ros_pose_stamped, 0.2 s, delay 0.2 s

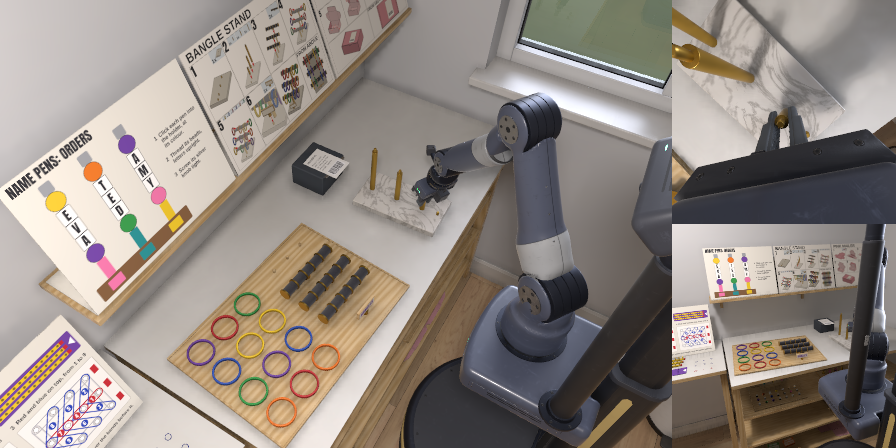R 462 -245 858, 28 -15 -95, -45 -89 0, 15. Base. Camera 90 815 2078, 34 -54 -77, -85 -53 0
pose: {position: {x: 0.4622, y: -0.2455, z: 0.8578}, orientation: {x: 0.960, y: -0.230, z: 0.158, w: 0.039}}
gripper: {position: 0.0147}
base: {forward: 0.0000, left: 0.0000, turn_left: 0.000}

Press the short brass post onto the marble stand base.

pose: {position: {x: 0.4628, y: -0.2457, z: 0.8602}, orientation: {x: 0.960, y: -0.230, z: 0.157, w: 0.039}}
gripper: {position: 0.0267}
base: {forward: 0.0000, left: -0.0001, turn_left: 0.000}
